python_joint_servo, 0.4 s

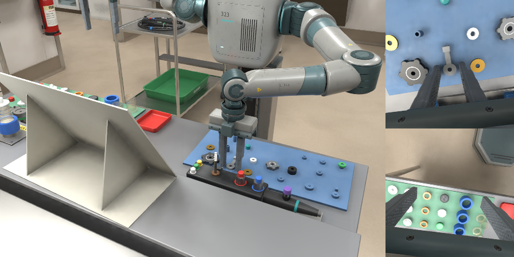R joints 23 114 -3 123 -60 95 -151, 344 -496 1131, 0 0 -100, 0 100 0, 128. L joints 86 35 -91 97 86 -88 61, 628 172 871, 0 0 -100, 3 100 0, 38. Torso joints 661. Base. Camera 1447 462 1520, -76 -39 -52, -45 89 -1
right.servo_j([0.393, 1.986, -0.047, 2.148, -1.046, 1.653, -2.636])
right.gripper.move(0.128)
left.servo_j([1.497, 0.603, -1.580, 1.695, 1.499, -1.529, 1.062])
left.gripper.move(0.038)
torso.move(0.661)
base.move(0.000, 0.000, 0.000)

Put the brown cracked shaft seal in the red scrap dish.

right.servo_j([0.394, 1.985, -0.048, 2.148, -1.046, 1.654, -2.636])
left.servo_j([1.600, 0.600, -1.533, 1.687, 1.595, -1.622, 1.056])
